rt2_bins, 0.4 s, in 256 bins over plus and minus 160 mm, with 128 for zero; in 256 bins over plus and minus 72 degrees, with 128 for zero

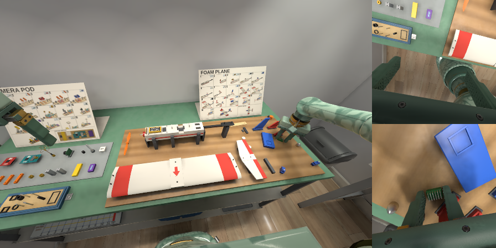R 481 -577 31, 0 1 -100, 68 74 0, 31. L 365 341 330, 0 0 -100, 0 -100 0, 110. Base. Head -8 46. Camera 150 -11 564, 69 -10 -72, -14 -99 0

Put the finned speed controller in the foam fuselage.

0 128 128 128 128 127 128 255 128 128 128 128 128 128 0 128 128 128 128 128
